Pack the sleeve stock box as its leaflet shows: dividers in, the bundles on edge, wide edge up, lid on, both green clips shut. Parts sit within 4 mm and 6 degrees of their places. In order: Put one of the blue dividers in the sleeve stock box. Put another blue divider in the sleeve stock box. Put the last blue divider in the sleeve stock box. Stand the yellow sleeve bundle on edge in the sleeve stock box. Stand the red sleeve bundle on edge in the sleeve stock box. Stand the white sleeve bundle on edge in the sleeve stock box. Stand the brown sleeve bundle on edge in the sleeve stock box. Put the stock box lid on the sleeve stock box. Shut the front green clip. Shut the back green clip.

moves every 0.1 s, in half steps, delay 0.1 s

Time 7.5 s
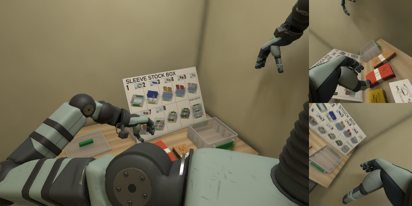C529 R603552411513598486476517595080t513490603i518589604m503590605r489590602e612512326 L494614385530595506426527439034t513484604i518438605m503437605r490438602e427589316

L401518423498526524500t501486497i500507498m500503499e490470437
L405516423497526527500t500499500i500501500m500502500e490454441
L416518428497524527500t500498500i500502500m500501500e493456451
L429518437499522526500t499504501i500498501m500501500e495456459
L444520449498518522500e496458468
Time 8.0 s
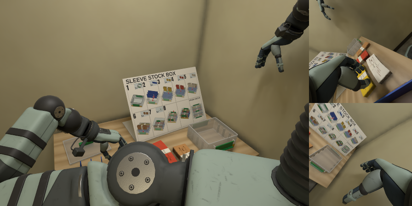C529 R603552411513598486475517595080t513490603i518589604m503590605r489590602e611513327 L468620365509600501410509458027t513480604i518441605m504440605r490440602e425584297

L460522463498514517500e498464476
R501500497 L478520478498510513500e499474489
L491514489499506507500e496478498
L497508495499504503500e501486497
hold
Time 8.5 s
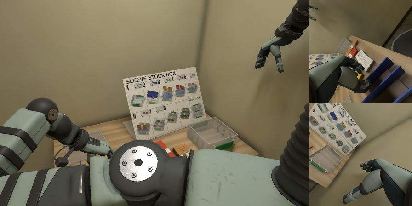C529 R603552412513598486475517595080t513490603i518589604m503590605r489590602e611513327 L462625360500600500406500466028t512481604i518441605m504440605r490440602e425578293

hold
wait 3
R504498495 L503500498
hold
L502498499
hold
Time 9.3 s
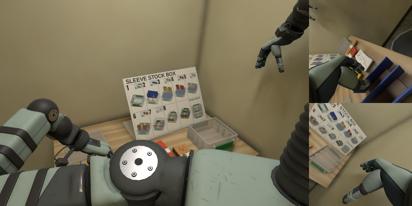C529 R603552411513598486475517595080t513490603i518589604m503590605r489590602e611513327 L462625360500600500406500466028t512481604i518441605m504440605r490440602e425577293

hold
L505510502t500498500i500502500m500501500r500502500
L506522503500502500500t500495500i500505500m500504500r500505500e498490505
L505532502i500505500r500505500e496484505
L502534499t500496500i500506500m500504500r500505500e498488501
L502528499t500496500i500506500m500504500r500505500
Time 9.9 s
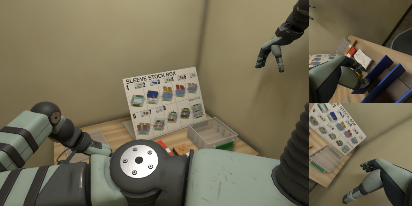C529 R603552411513598486475517595080t513490603i518589604m503590605r489590602e611512327 L462630360500600499406500467020t513477604i518445605m504444605r490444602e425575294

L501518497i500506500m500504500r500505500
L501510497t500496500i500506500m500504500r500505500
Lt500496500i500506500m500504500r500505500
Lt500496500i500506500m500504500r500505500
Lt500496500i500505499m500504500r500505500
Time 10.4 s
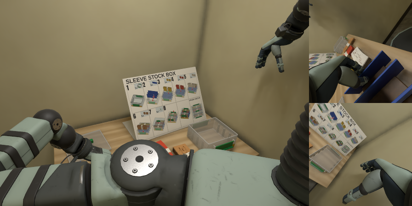C529 R603552411513598486475517595080t513490603i518589604m503590605r489590602e611512327 L462634360500600499406500467007t513471604i518454606m504450605r490452602e425575294

Lt500496500i500504499m500504500r500505500
Lt500499500i500502499m500504500
Lt500501500i500501500m500505500
L502496499m500505500
L502488499t500493498i500503499m500499500
